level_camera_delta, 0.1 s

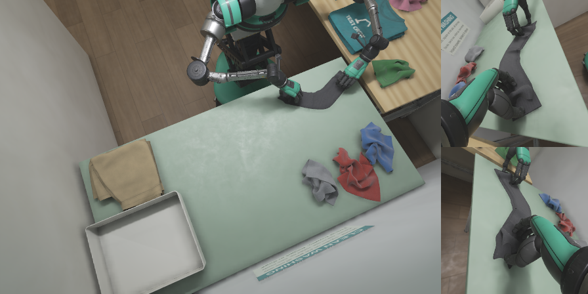R 318 1187 628, 4 100 -1, 99 -4 -16, 55, tips 15 12 124, 21 82 125, 4 81 125, -13 82 121, -27 84 109. L 594 1186 709, -3 100 -3, 69 4 72, 55, tips 15 -12 125, 21 -81 126, 4 -81 125, -12 -81 122, -28 -84 109. Base. Camera 1206, -2 96 29, 100 2 0

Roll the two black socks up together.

R496500500500500501500t500499500i500500500m500500500r500500500l500500500 L503500502501500499501t500500500i500499500m500500500r500500500l500500500
